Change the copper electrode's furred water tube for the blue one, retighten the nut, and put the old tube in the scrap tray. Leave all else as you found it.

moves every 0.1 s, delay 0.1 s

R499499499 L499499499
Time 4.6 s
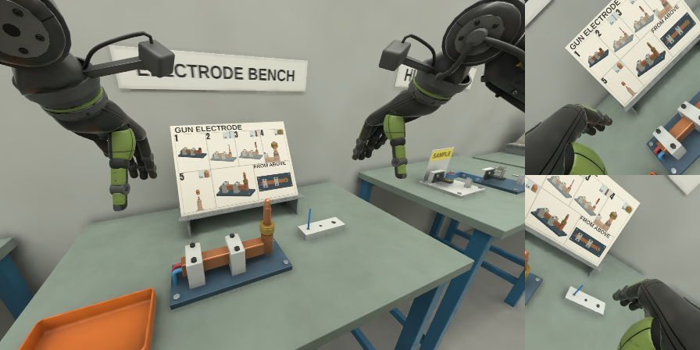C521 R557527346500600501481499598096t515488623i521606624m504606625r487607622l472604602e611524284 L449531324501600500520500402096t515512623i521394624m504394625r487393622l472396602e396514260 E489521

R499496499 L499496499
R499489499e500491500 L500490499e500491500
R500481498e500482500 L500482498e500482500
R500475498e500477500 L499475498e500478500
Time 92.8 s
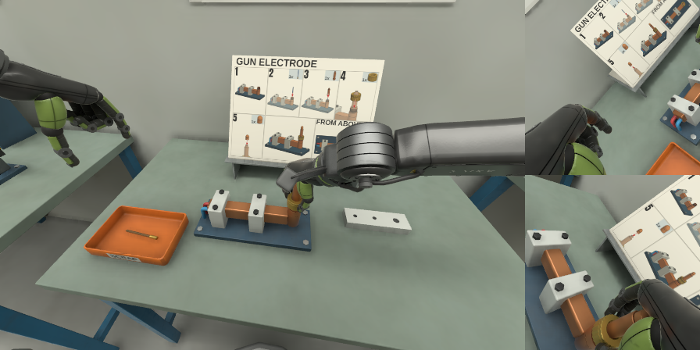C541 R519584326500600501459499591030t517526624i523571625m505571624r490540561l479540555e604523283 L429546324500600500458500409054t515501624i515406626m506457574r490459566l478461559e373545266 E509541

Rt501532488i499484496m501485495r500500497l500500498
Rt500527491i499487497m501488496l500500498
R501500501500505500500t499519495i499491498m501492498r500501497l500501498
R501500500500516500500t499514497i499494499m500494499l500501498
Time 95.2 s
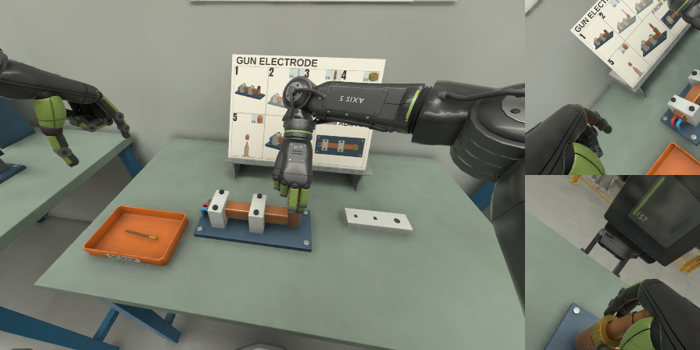C541 R520584326501600501465501406031t516524624i523570625m506571624r490543556l478542551e576526298 L429546324500600500458500409054t515501624i515406626m506457574r490459566l478461559e373545265 E509541

R500498498500527501500t501515497i499494499m500494499
R499499499500512501500t500503500i500499500m500499500
R499499499501498501500t500498500i500502500m500502500
R500499499501485501500t500497500i500504500m500504500
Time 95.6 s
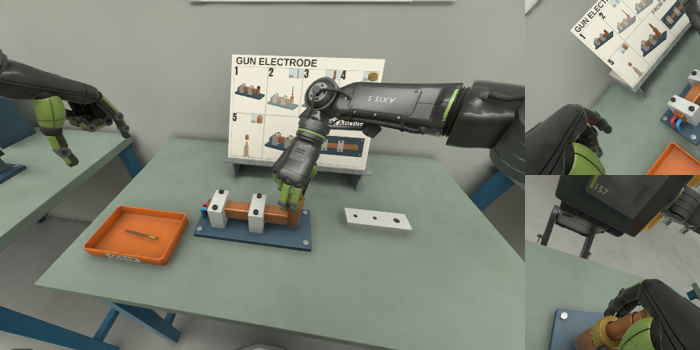C541 R520584326500600500445500416034t516522625i524571625m506571625r490543556l478542551e581526297 L429546324500600500458500409054t515501624i515406626m506457574r490459566l478461559e373545266 E509541

R500499499501471500500t500494500i500507500m500507500r500499501l500499501 L501499499
R500500499501457500500t499494500i500505500m500505500r500499502l500500503
R501500499501448500500r500498506l500499504
R501500499500444500500t500499500r500499504l501497504e463500506
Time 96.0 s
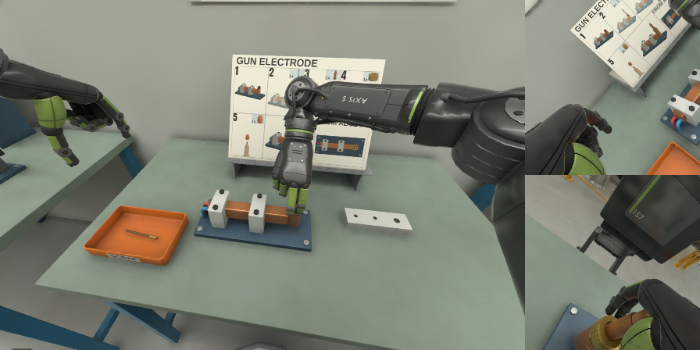C541 R520584326500600501500501400047t515516624i524577625m506578625r490541559l478541554e570528301 L429546324500600500458500409054t515501624i515406626m506457574r490459566l478461559e373545266 E509541

R501499499500443499500m501500500r500497504l501498504e466492501
R501498499501443499500r500498503l501499504e474487497
R501499498501443500500r500499503
R502499499500444500500
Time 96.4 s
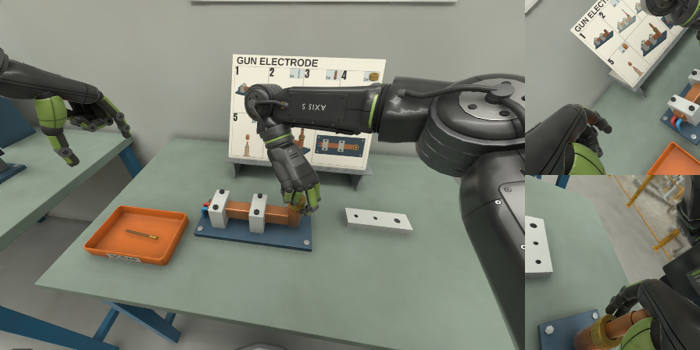C541 R520584326499600501575501433047t515516625i524577625m507578625r491539564l479539559e560524300 L429546324500600500458500409054t515501624i515406626m506457574r490459566l478461559e374545266 E509541

R502499499500445499500r500501501l500500501
R501499499501445499500r500501501e501473488
R500498499501444500500e503461480
R501498499500445500500r499501501e513470482
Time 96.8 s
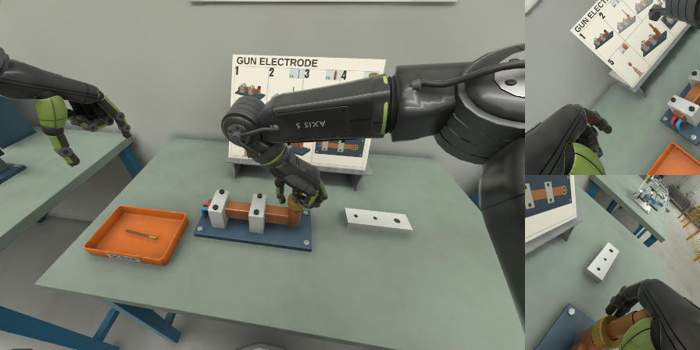C541 R520584326500600501599500511047t515516625i524577625m507578625r491540565l479539560e561514295 L429546324500600500458500409054t515501624i515406626m506457574r490459566l478461559e373545266 E509541

R502499498499445500500
R502499499500445500500r500500501e537499493
R502500500500445500500
R501500499500445500500
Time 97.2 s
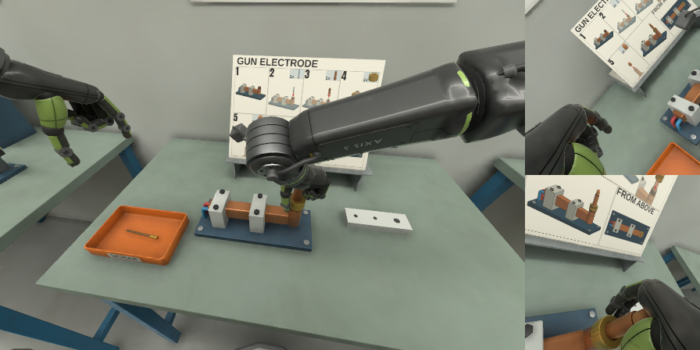C541 R520584326500600500559500581047t515516625i524577625m507578625r490540566l479539560e577511291 L429546324500600500458500409054t515501624i515406626m506457574r490459566l478461559e373545266 E509541

R500499499500445500500t500503500i500499500
R500499499500445500500t501515498i500493499m499494499r500500498l500500499
R501499499500449501500t500503500i500499500m500499500r499500500l501500500e546519483
R502499500500460501500t501517497i499491499m500491499r500500498l500500498
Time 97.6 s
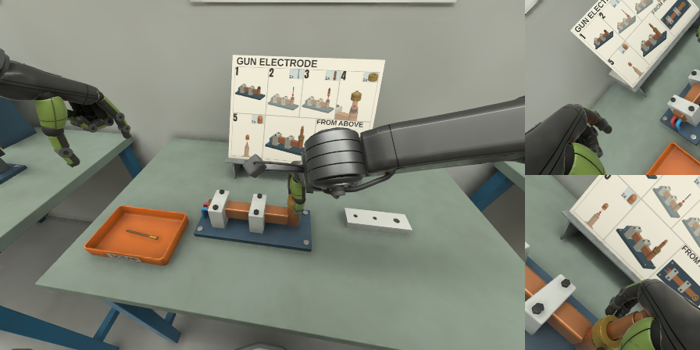C541 R519584326501600501482500598036t517523624i524573625m506574624r490540565l479539559e598518285 L429546324500600500458500409054t515501624i515406626m506457574r490459566l478461559e373545266 E509541

R502499501500474501500t501523493i499489498m500489497r500500497l501500497
R501500501500488501500t502535487i498482496m499484495
R501500501500502500500t502537485i498482495m499485494r500500497l501501497
R501499501500516500500t502538484i498479494m500482494r500500497
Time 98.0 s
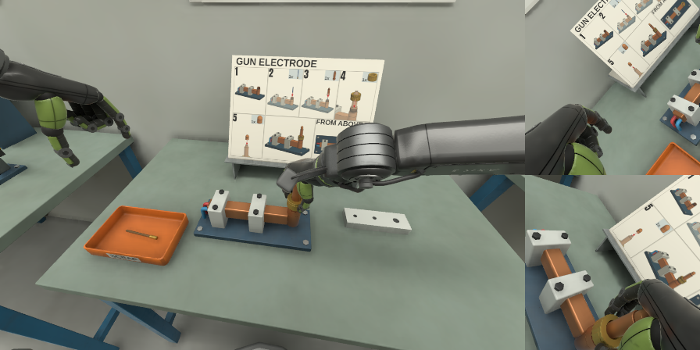C541 R519584326500600501461499592031t516525624i523572625m506571624r490540562l479539556e602521283 L429546324500600500458500409054t515501624i515406626m506457574r490459566l478461559e373545266 E509541

R501499501499530500500t503536486i498480495m500484495l500500498
R501500501499544500500t502532488i499482496m500485496r500500497l500500498e462481514
R501500500500553500500t502528490i499486496m500488496l500500498
R501499500501556500500t501522493i499489497m500491497r500501497l500501498
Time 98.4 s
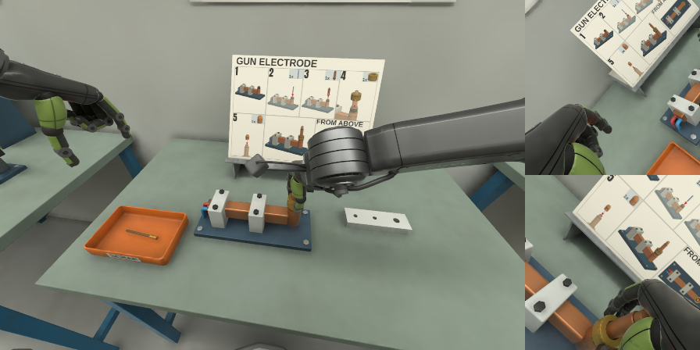C541 R519584326500600500518500598031t515525624i525571625m506571625r490540559l479540553e588514288 L429546324500600500458500409054t515501624i515406626m506457574r490459566l478461559e373545266 E509541

R502499500500557500500t501516496i498493498m500494498l500501498e447490515
R502499500500557500500t502512497i498495499m500496499
R502499499500557499500t502511498r499501499l500501499
R502499499500556499500t502513497r499502499
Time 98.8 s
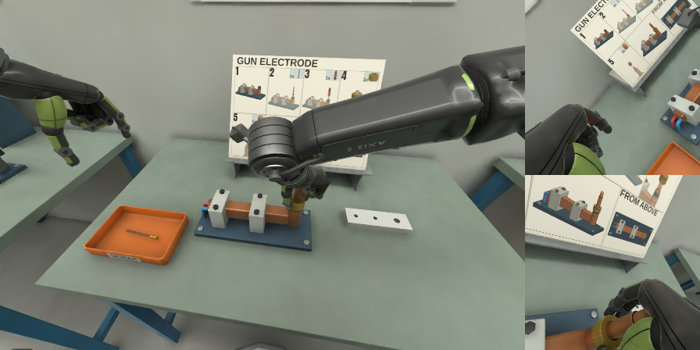C541 R520584326499600501585500553033t515523624i524571625m507571625r490541557l478541551e569512294 L429546324500600500458500409054t515501624i515406626m506457574r490459566l478461559e373545266 E509541

R501499499500556500500t502519495i499492498m499493498
R501499499500556500500t503524493i499490498m499491497e481527516
R501499498500555500500t503526492i499488497m499490497r500501500
R502499498500555500500
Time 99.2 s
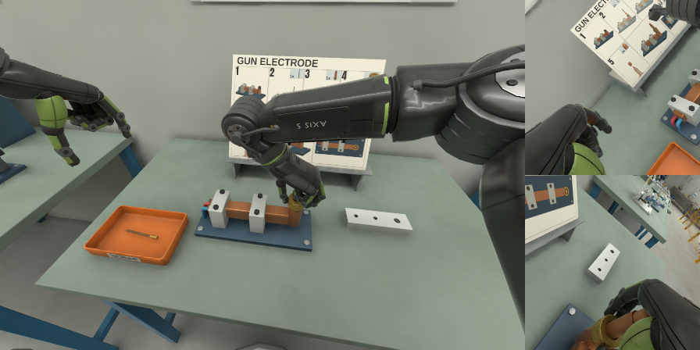C541 R520584326500600501596500472032t516524624i524571625m506571625r490542556l478541551e560521299 L429546324500600500458500409054t515501624i515406626m506457574r490459566l478461559e373545266 E509541

R501499498500555500500
R501499498500555500500t503524493m500491497
R501499498500556501500e510505502
R501499498500556501500t502522494i498489498
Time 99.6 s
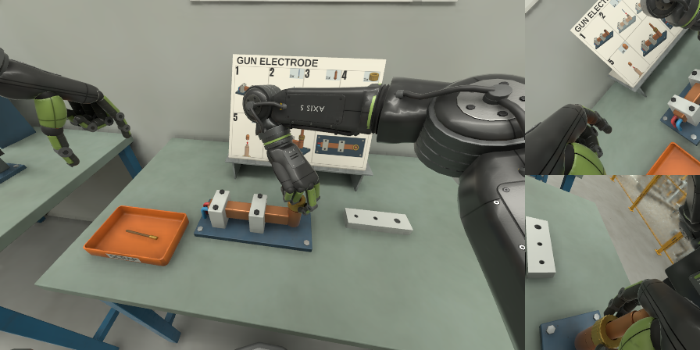C541 R520584326501600500544500410032t516524624i524571625m506570624r490543556l478541551e562525301 L429546324500600500458500409054t515501624i515406626m506457574r490459566l478461559e373545266 E509541

R501499498501555501500t502521494i498490498m500492498
R501499498501555501500m500493498
R500499498500552501500t502520495i499491498
R500499498500541501500t502519495
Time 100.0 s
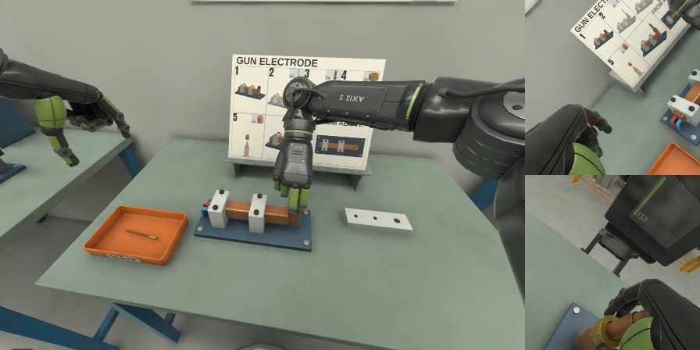C541 R520584326501600500465500406032t516524624i523571625m506570625r490543556l478541551e576525298 L429546324500600500458500409054t515501624i515406626m506457574r490459566l478461559e373545266 E509541

R500499498500527501500t501512498i499494499m500496499
R500499498501513500500t500502500i500499500m500499500
R500499499501503500500t500499500i500502500m500502500
Rt501497500i500504500m500504500
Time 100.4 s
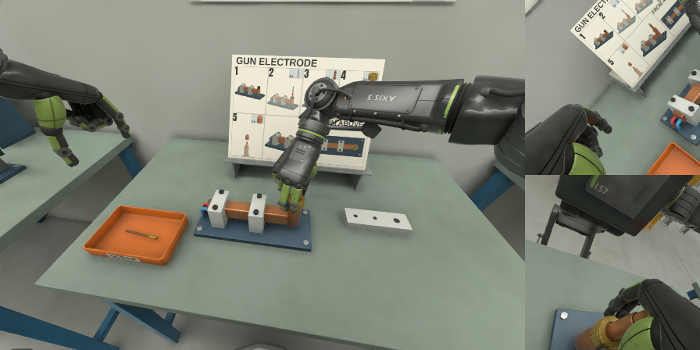C541 R520584326501600500443501418035t516521625i524572625m506571625r490543556l478541551e581524296 L429546324500600500458500409054t515501624i515406626m506457574r490459566l478461559e373545266 E509541

Rt500494499i500507500m500507500r500499501l500499501
Rt499494499i500505500m500505500r500498504l501498503
Rt499496500l501498505
Rt499499500r500499507
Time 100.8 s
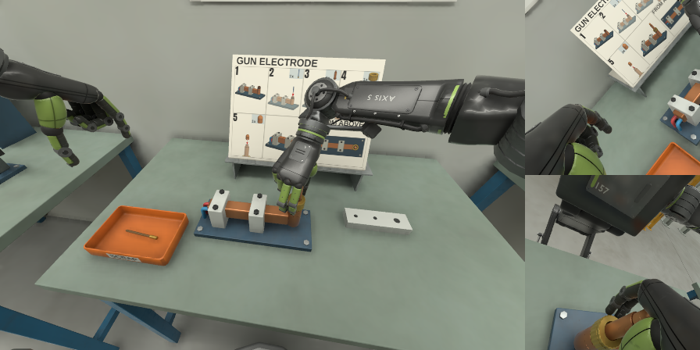C541 R520584326500600500444501417047t516515624i524578625m506577625r490541559l479539554e581524296 L429546324500600500458500409054t515501624i515406626m506457574r490459566l478461559e373545266 E509541

hold
R501499498r500500504l500500502
Rr500500502
Rl500500502
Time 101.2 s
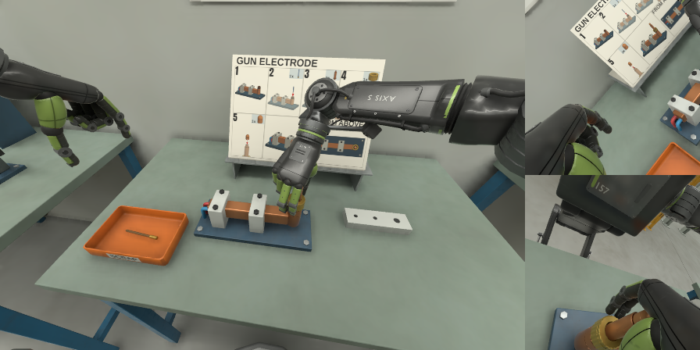C541 R520584326500600501444501417047t515515624i524578625m506577625r490540565l478539558e581524296 L429546324500600500458500409054t515501624i515406626m506457574r490459566l478461559e373545266 E509541

Rr500500501
Rl500500502
R501499499500499500500
R501499499500491500500
R501499499500479500500l501500500
R501499499500464500500
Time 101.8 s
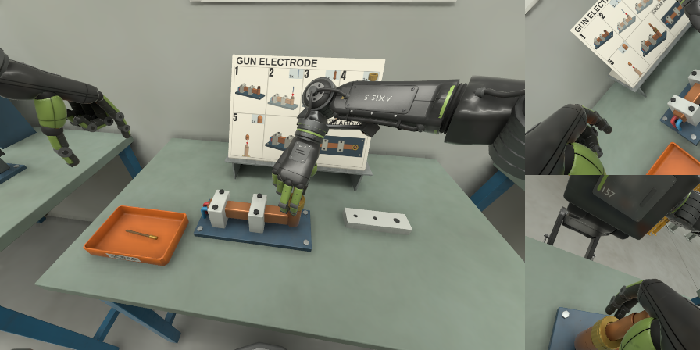C541 R520584326500600501457501410047t515515624i524578625m506577625r490540566l478539560e578525298 L429546324500600500458500409054t515501624i515406626m506457574r490459566l478461559e373545266 E509541

R500499499500452500500
R500499499500446500500
R501499498500445500500
R501499498500444499500e473494500
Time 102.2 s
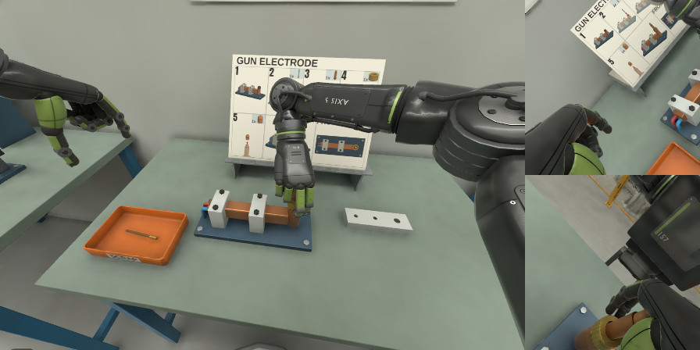C541 R520584326499600500531501405047t515515624i524578625m506577625r490540566l479539559e565527301 L429546324500600500458500409054t515501624i515406626m506457574r490459566l478461559e373545266 E509541

R501499498501444499500
R501499498501445499500e488486495
R501499498500445499500
R501499499500445500500e501480491
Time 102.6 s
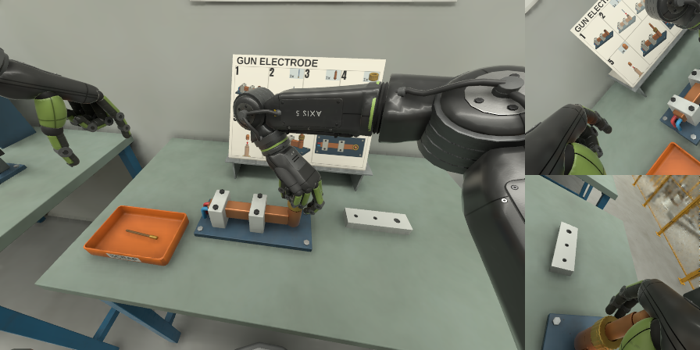C541 R520584326500600501591500459047t515515624i524578625m506577625r490540566l479539559e560522300 L429546324500600500458500409054t515501624i515406626m506457574r490459566l478461559e373545266 E509541

R501498500500444500500e501465482
R501498499500445499500e507465480
R501499498500445500500
R502500498499445500500
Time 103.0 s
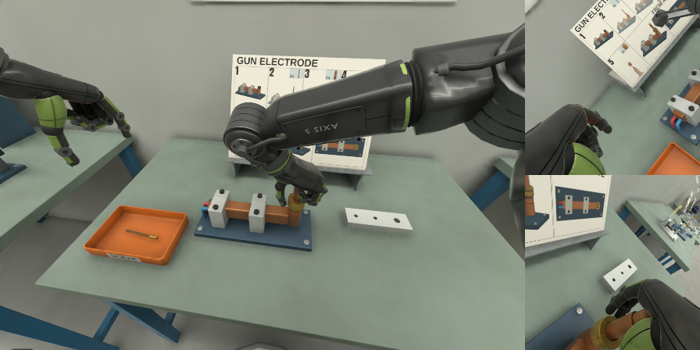C541 R520584326500600501591500541047t515515624i524578625m506577625r490540566l479539559e565510293 L429546324500600500458500409054t515501624i515406626m506457574r490459566l478461559e374545266 E509541

R502499499500445500500
R501499500500445500500
R501499499500445500500t500503500i500496500m500497500
R501500499500445501500t500508500
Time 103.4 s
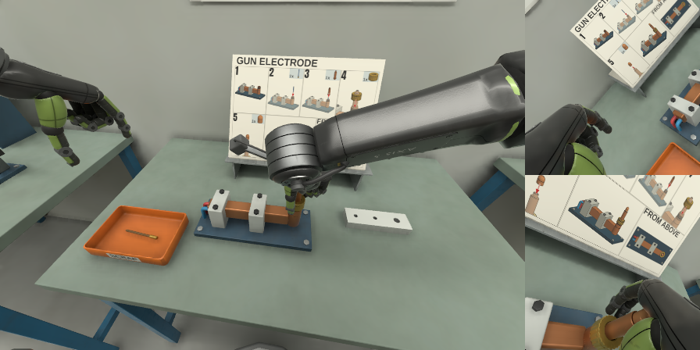C541 R520584326501600500531499595046t515516624i524577625m506577625r490540566l479539559e584511288 L429546324500600500458500409054t515501624i515406626m506457574r490459566l478461559e373545266 E509541

R501500499500445501500t500502500i500498500m500499500
R501499499500454500500t500509499i500495499m500496499r500500499
R501499500500467500500t500501500i500498500m500499500r500499500
R500499500500481501500t500503500i500496500m500491500e514507494
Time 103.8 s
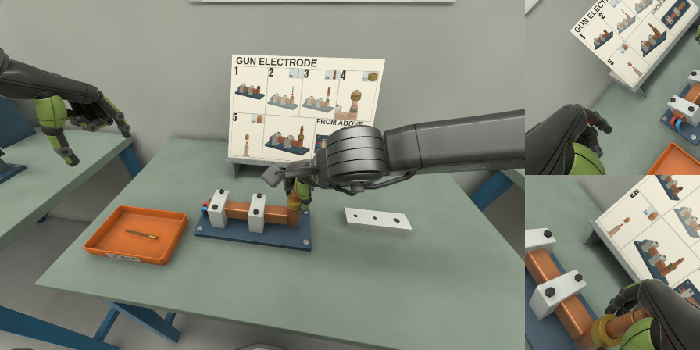C541 R520584326501600501464500593035t515522624i524573625m506573624r490540566l479539559e601520283 L429546324500600500458500409054t515501624i515406626m506457574r490459566l478461559e373545266 E509541

Rt500497500i500501500m500497501
Rm500499500
Rt501514497i499493499m500496498r500501499l500500499
Rt502530492i498485497m500488495r500500497l500500498
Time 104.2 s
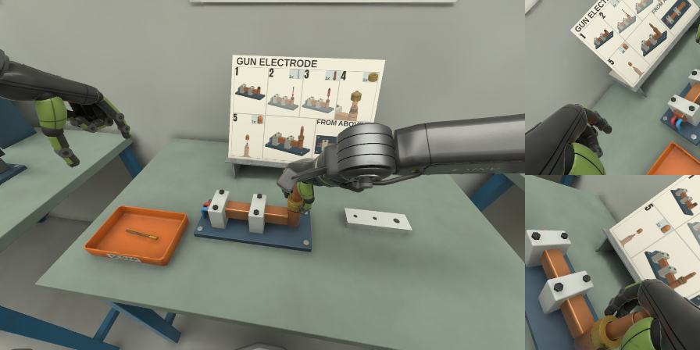C541 R520584326500600501459499591034t515522624i524572625m506571625r490540566l479539559e603520282 L429546324500600500458500409054t515501624i515406626m506457574r490459566l478461559e373545266 E509541

Rt502530491i498485496m500487495l501500497
R501499499500501500500i499485496m500486495r500500497
R501499500500507500500t503528491r500500497l501501497
R501499500500516500500r500500497
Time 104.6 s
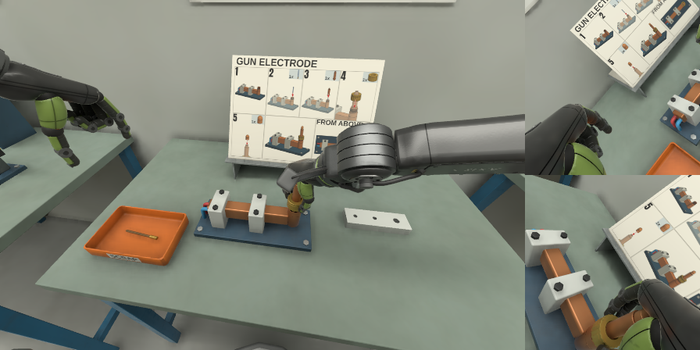C541 R520584326500600500463500593031t515524624i524570625m507570624r490540562l479539556e602520283 L429546324500600500458500409054t515501624i515406626m506457574r490459566l478461559e373545266 E509541

R501499499500530500500r500500497l500500498
R501499499500544500500r500500497l500500498
R501499499500552500500e451481516
R501499499501554499500t504530490i497484496m499485495r500501498l500501498
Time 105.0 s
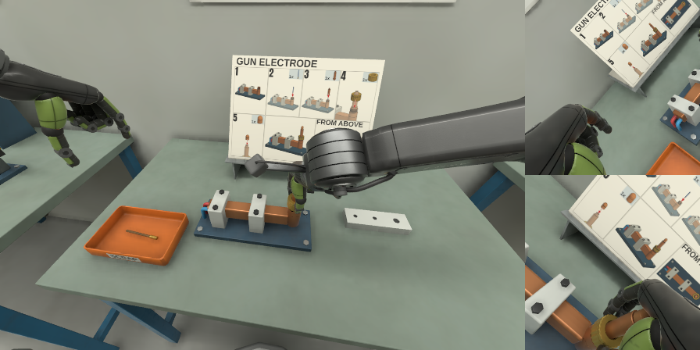C541 R520584326499600500521500598031t515524624i525570625m507570624r490540559l479540553e588513288 L429546324500600500458500409054t515501624i515406626m506457574r490459566l478461559e373545266 E509541

R501499499501554499500t505534487i497482495m499483494
R501499499500553500500t505538484i497481494m499482493e453496512
R502499499500553500500t505539483i497480493m499481492r499501499l500501499
R502499499500554500500
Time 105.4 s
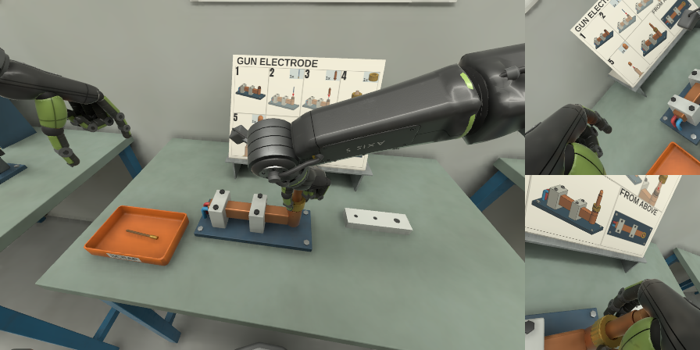C541 R520584326500600500590500544030t515524624i524570625m506569625r490541557l478541551e568511293 L429546324500600500458500409054t515501624i515406626m506457574r490459566l478461559e373545266 E509541

R501499499500554500500r500501499
R501499499500553500500e482525515
R502499499500552500500e492533517
R502499499500552500500t505538484i498480494r499502499
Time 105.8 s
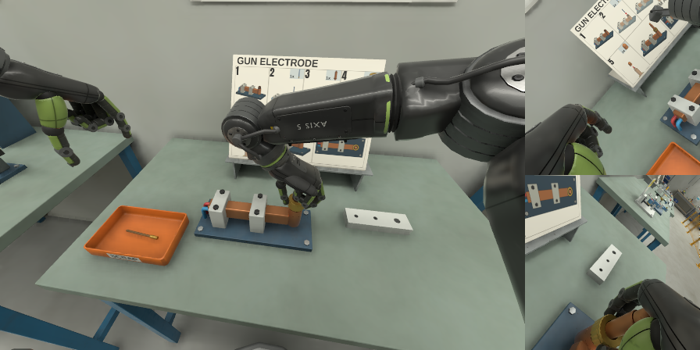C541 R520584326500600500597500476030t515524624i523570625m506569625r490541556l478542551e561521299 L429546324500600500458500409054t515501624i515406626m506457574r490459566l478461559e374545266 E509541

R502499499500553500500t505538484m499482493e495513506
R502499499501553500500
R502499499501544500500t505536486i497482495m500484494
R502498498500534500500
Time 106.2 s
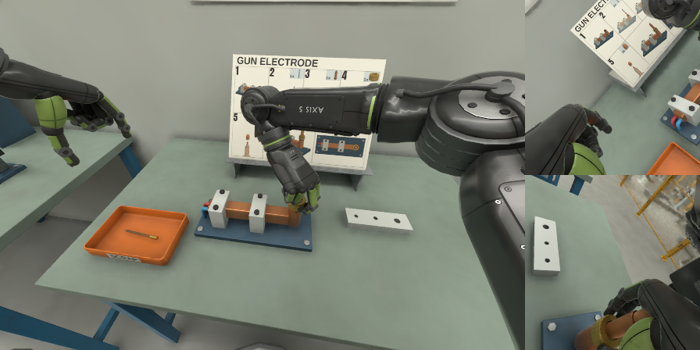C541 R520584326500600501555500416030t515524624i524570625m506569625r490543556l478542551e561525301 L429546324500600500458500409054t515501624i515406626m506457574r490459566l478461559e373545266 E509541

R502499498500528500500t505534487
R502499498500527500500i498483495m499485494
R501498498501526501500t505533488
R501498498501526501500t506534487
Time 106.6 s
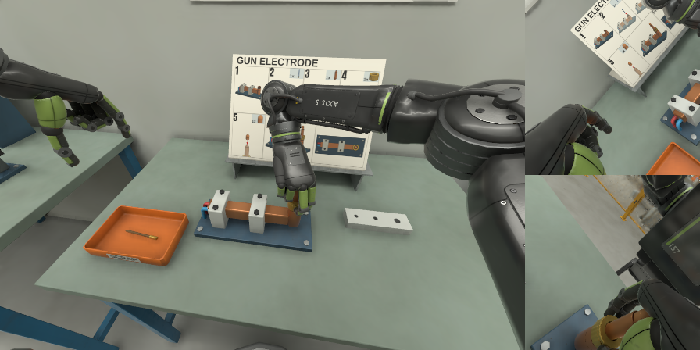C541 R520584326501600500517500401031t513524624i524570625m506570625r490543556l478542551e566527301 L429546324500600500458500409054t515501624i515406626m506457574r490459566l478461559e373545266 E509541

R501499498500521501500
R500499498500514500500t509533488i498485495
R500498498501510500500
R500498498501509501500
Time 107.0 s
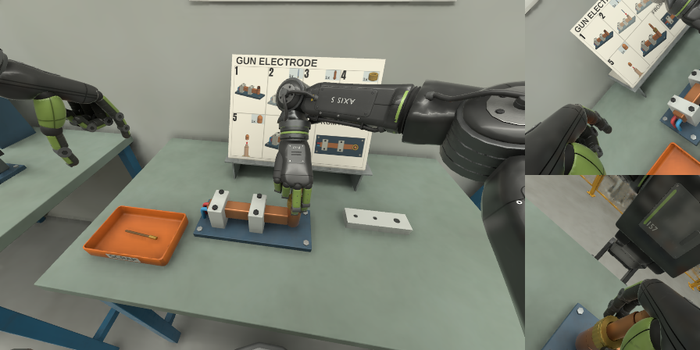C541 R520584326501600500493500400030t510524624i524569625m506570625r490543556l478542551e570527300 L429546324500600500458500409054t515501624i515406626m506457574r490459566l478461559e373545265 E509541

R500498498501509501500t512532489i498486496
R501499499500500500500
hold
Rt513533488
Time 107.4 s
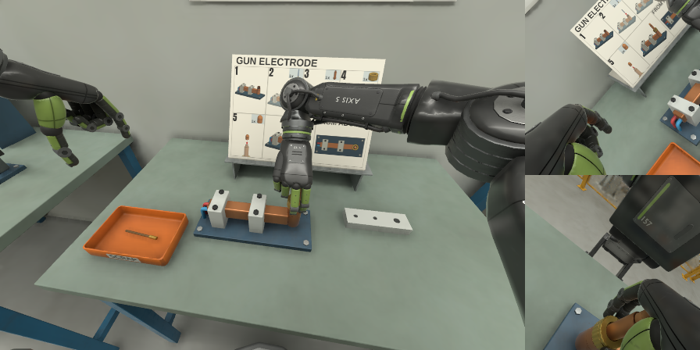C541 R520585326501600500491500400031t511524624i524569625m506570625r490543556l478542551e570527300 L429546324500600500458500409054t515501624i515406626m506457574r490459566l478461559e373545266 E509541

hold
hold
Rt512529490i497487496m499486495
Rt506514497i499494499m500494498
Rt500499500i500501500m500501500
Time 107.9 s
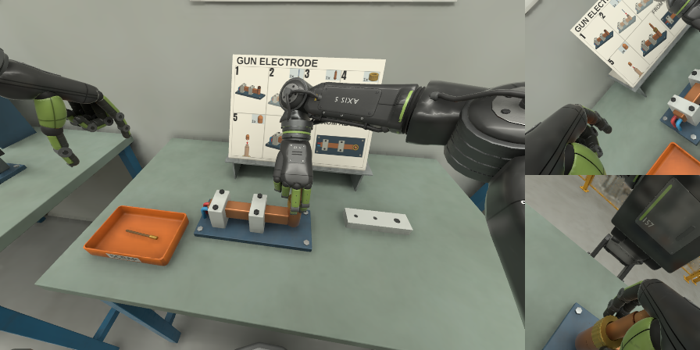C541 R520585326501600500491500400031t512523624i524569625m506570625r490543556l478542551e571527300 L429546324500600500458500409054t515501624i515406626m506457574r490459566l478461559e373545266 E509541

Rt500498500i500502500m500502500
Rt501496500i500504500m500504500
Rt502487500i500513500m500513500r500499502l500499501
Rt504485500i500513500m500513500r500498506l501498505
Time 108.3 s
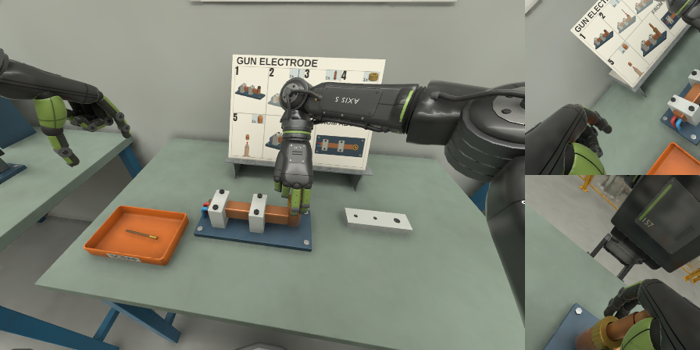C541 R520584326501600500490500400044t512517624i525576625m506577625r490543556l478541551e571527300 L429546324500600500458500409054t515501624i515406626m506457574r490459566l478461559e373545266 E509541

Rt503491500m500508500r500499504l500499504
Rt502498500i499503500r501497504l500499503
Rr501498504l500500502
hold
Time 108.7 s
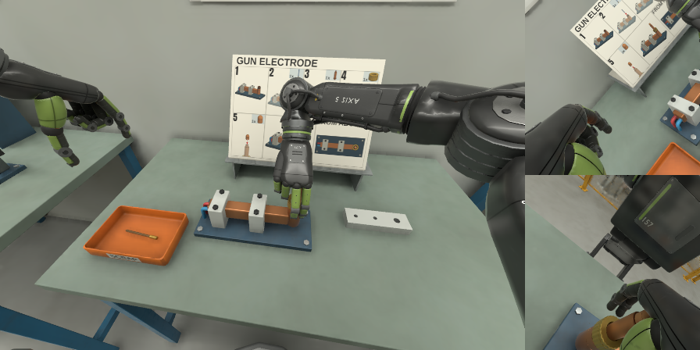C541 R520584326501600500490500401061t515509624i524585625m506585625r490539562l478540556e571527300 L429546324500600500458500409054t515501624i515406626m506457574r490459566l478461559e373545266 E509541

Rr500500502l501500502
R501498498r500501501
Rr499501501l500500502
Rr499501501
R501498499500496500500r500500501
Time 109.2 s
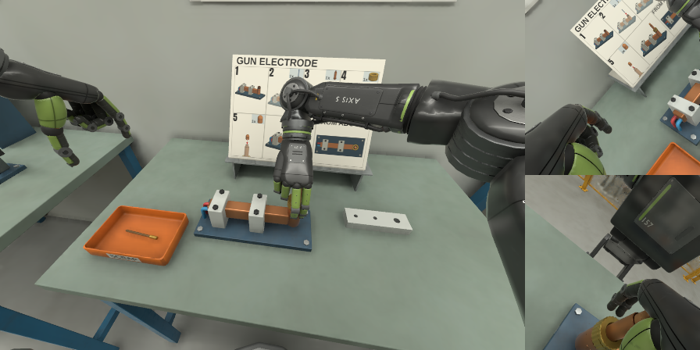C541 R520584326501600500490500400061t515509624i524585625m506585625r490540565l479540558e571527300 L429546324500600500458500409054t515501624i515406626m506457574r490459566l478461559e373545266 E509541

R500496499500491500500r500500501
R500494499500483500500l501499501
R500492499500473501500
R500489499501464501500
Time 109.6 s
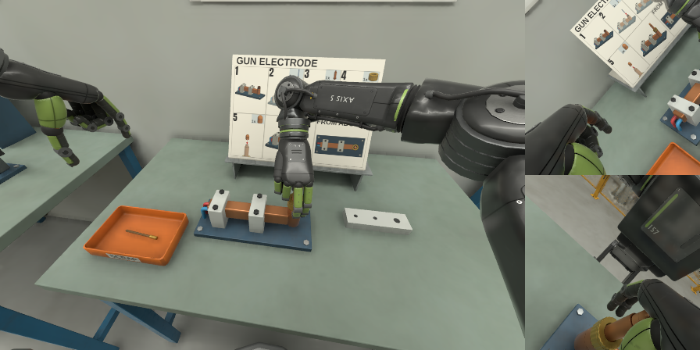C541 R520583326501600500509500400061t515509624i524585625m506585625r490540566l479539559e566526301 L429546324500600500458500409054t515501624i515406626m506457574r490459566l478461559e373545266 E509541

R500487498501458500500e475481495
R500487498500455500500e474471489
R501486498500454500500e480473488
R501487498500454500500e491481490
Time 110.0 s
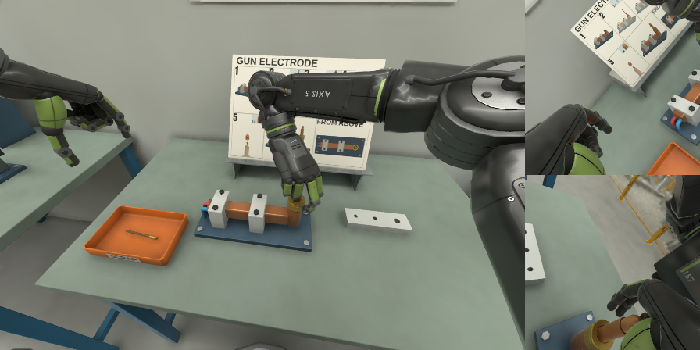C541 R520578326500600500567501426061t515509624i524585625m506585625r490540566l479539560e558517297 L429546324500600500458500409054t515501624i515406626m506457574r490459566l478461559e373545266 E509541

R502488498500454500500e501487493
R501488499500454500500e507487493
R501487499501454500500e506475484
R500481499501454500500e506465475
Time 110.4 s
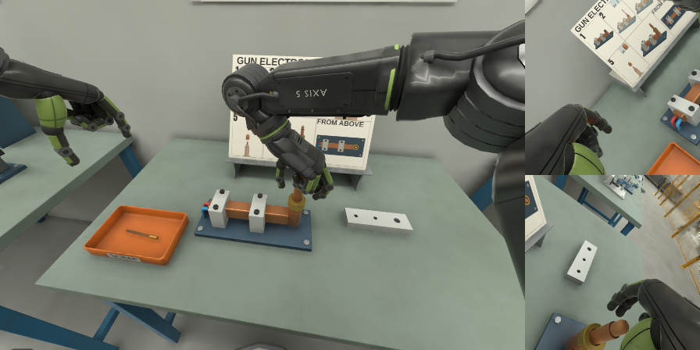C541 R520573326499600500599501486061t515509624i524585625m506585625r490540566l479539560e560509292 L429546324500600500458500409054t515501624i515406626m506457574r490459566l478461559e373545266 E509541

R501473498500454500500e515470475
R501467498500454500500e526480479
R502464498500454500500t500498500i500502500m500502500e533487481
R511465495500459500500t500490500i500510500m500510500e541491480
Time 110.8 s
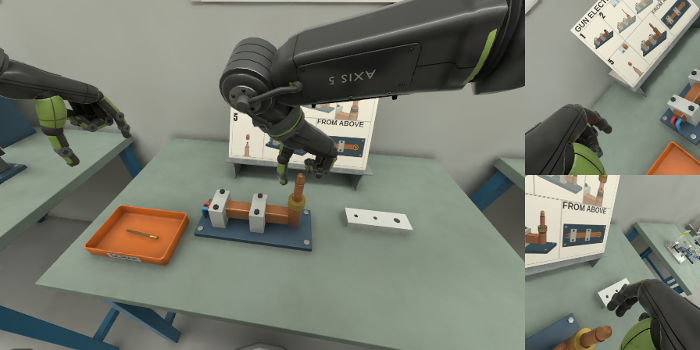C541 R520561326500600501585500553061t515509624i524585625m506585625r490540566l479539560e571499283 L429546324500600500458500409054t515501624i515406626m506457574r490459566l478461559e374545266 E509541

R523469489500466500500t500491500
R535477483500476500500
R543484479500486500500
R547488477499490500500
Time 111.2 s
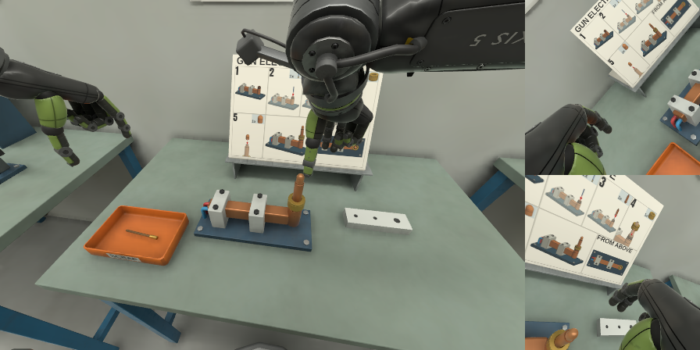C541 R531549321500600501554499584079t515500624i524594625m506594625r490540566l479539560e593499272 L429546324500600500458500409054t515501624i515406626m506457574r490459566l478461559e373545266 E509541

R547488476499491500500
R547488477500492500500e546517463
R548489477500492500500e543520461
R544490479499492500500e537523464
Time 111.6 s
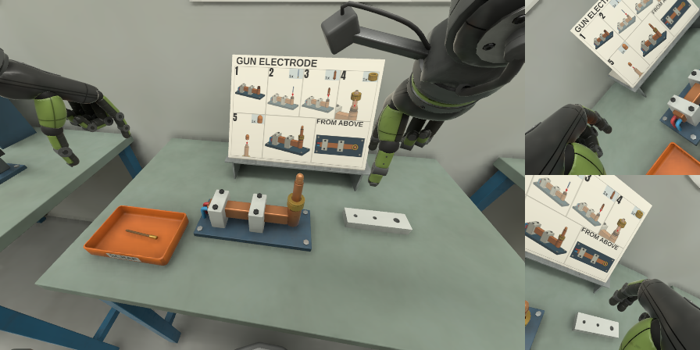C541 R551544312500600501542499591080t515499624i524594625m506594625r490540566l479539560e614507256 L429546324500600500458500409054t515501624i515406626m506457574r490459566l478461559e373545266 E509541

R538491481499493500500
R528493486500495500500
R518495492500497500500
R509497496
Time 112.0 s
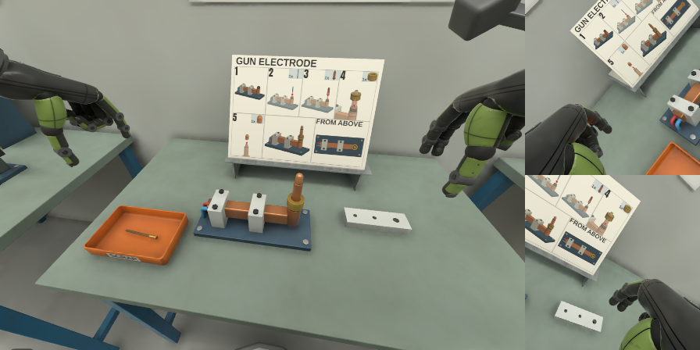C541 R566541305499600501534499594080t515499624i524594625m506594625r490540566l479539560e623515247 L429546324500600500458500409054t515501624i515406626m506457574r490459566l478461559e373545266 E509541

hold
hold
hold
hold
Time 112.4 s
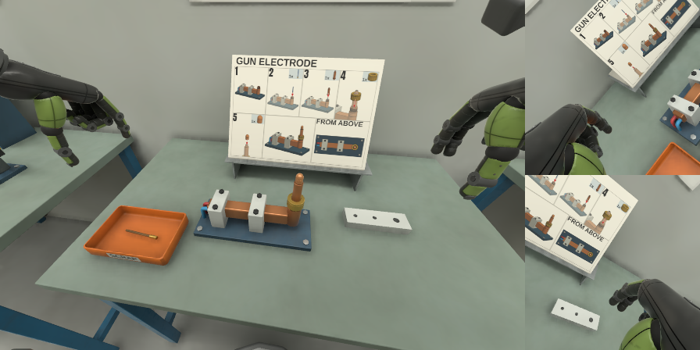C541 R567540304500600501533500594080t515499624i524594625m506594625r490540566l479539560e624516246 L429546324500600500458500409054t515501624i515406626m506457574r490459566l478461559e373545266 E509541

hold
R501500500
hold
hold
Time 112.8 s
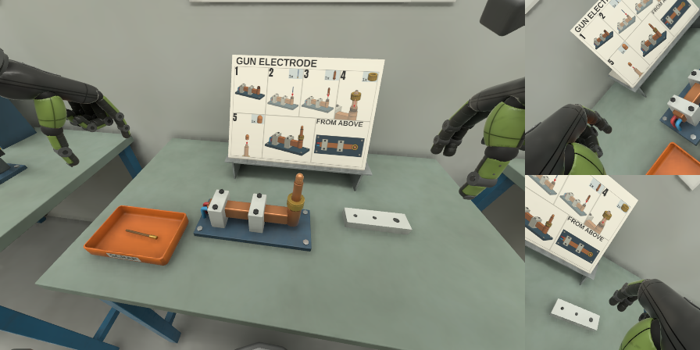C541 R567541305500600501533500594080t515499624i524594625m506594625r490540566l479539560e624516246 L429546324500600500458500409054t515501624i515406626m506457574r490459566l478461559e373545266 E509541

hold
R500499500
hold
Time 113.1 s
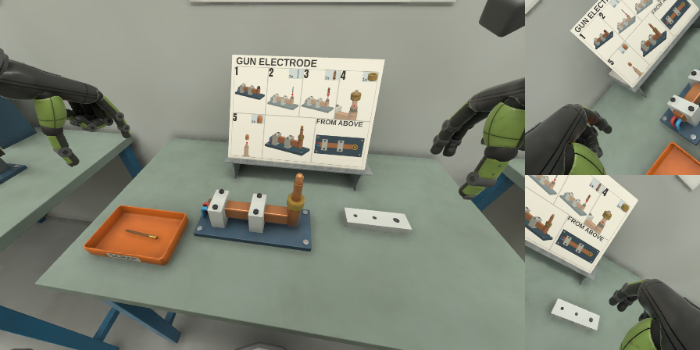C541 R567541305500600500533500594080t515499624i524594625m506594625r490540566l479539560e624516246 L429546324500600500458500409054t515501624i515406626m506457574r490459566l478461559e373545266 E509541

hold
R501500500
done
